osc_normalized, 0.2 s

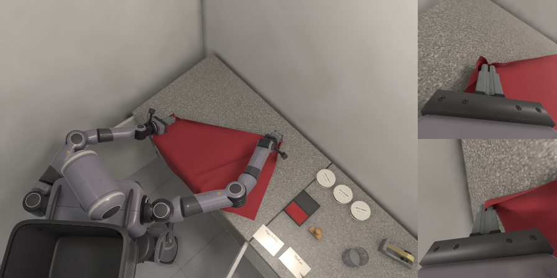R 487 -756 919, 50 -44 -74, -63 40 -66, 3. L 569 -209 911, 61 -62 -50, -59 -77 23, 2. Camera -214 -472 2509, 39 4 -92, 6 -100 -1

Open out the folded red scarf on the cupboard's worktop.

[-0.054, 0.085, 0.179, 0.084, 0.089, -0.001, 0.09, 0.000, 0.000, 0.000, 0.000, 0.000, 0.000, 0.94]
